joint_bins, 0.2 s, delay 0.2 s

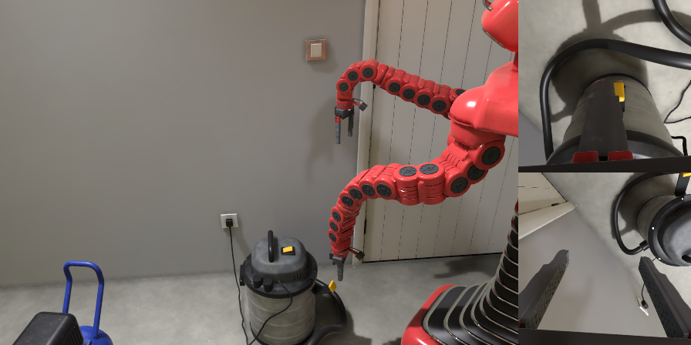R joints 13 36 -16 2 11 -38 21, 693 -49 857, 0 0 -100, 0 100 0, 80. L joints 57 26 -28 -15 -17 -8 30, 497 248 398, 2 -6 -100, -28 96 -6, 0. Torso joints 467. Camera -230 1372 1622, 63 -61 -48, -72 -69 -7

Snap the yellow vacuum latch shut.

128 128 128 128 128 128 128 255 128 128 128 128 127 128 129 1 128
